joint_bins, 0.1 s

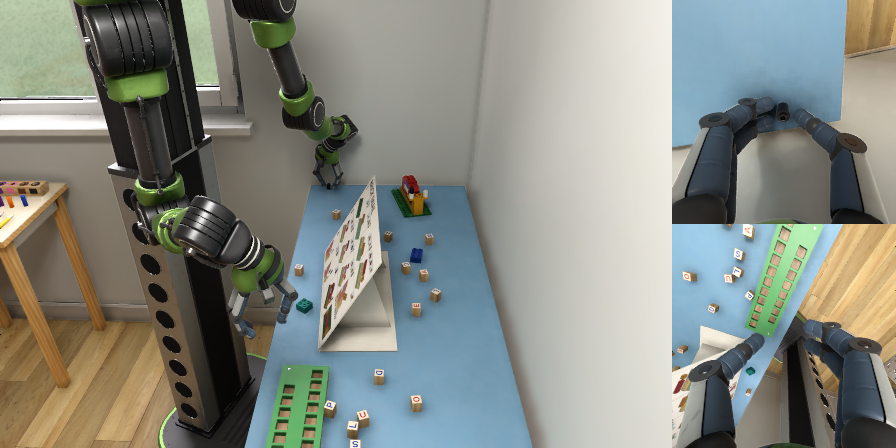R joints 34 -12 132 43 -109 114, 355 -321 1038, 1 0 -100, -64 -77 -1, 43, tips 0 -31 145, 12 30 147, -12 30 147. L joints 92 19 49 -42 -74 -74, -6 677 764, 0 0 -100, -100 -6 0, 21, tips 0 19 146, 12 -19 147, -12 -19 147. Torso joints 752. Base. Camera 796 -922 1693, -37 76 -53, 91 42 -3

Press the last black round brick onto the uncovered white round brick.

128 128 128 128 128 128 90 128 128 128 128 128 128 128 128 128 128 128 128 128 128 128 33 128 126 129 128 130 129 128 129 129 128 128 128 128
